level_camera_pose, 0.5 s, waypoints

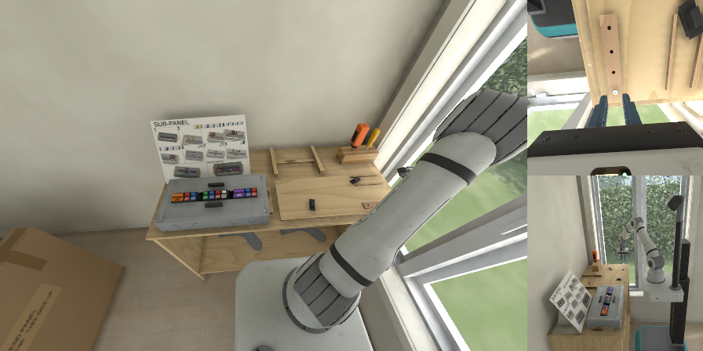R 579 611 421, -1 100 -1, -8 0 100, 24. Base. Head -5 49. Camera 694, 0 76 66, 100 0 0
R645653355499600499492500600024 B500500500 E500500

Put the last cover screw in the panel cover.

R646656355499600500492500600024
